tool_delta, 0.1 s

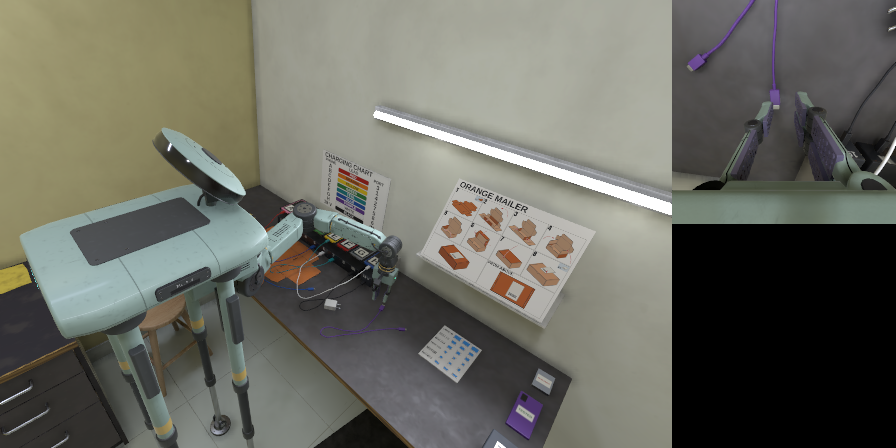R 255 982 999, 0 100 0, -85 0 53, 28. Base. Camera 1808, 4 55 84, 100 -8 0

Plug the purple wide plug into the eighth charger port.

R509490520500500496500
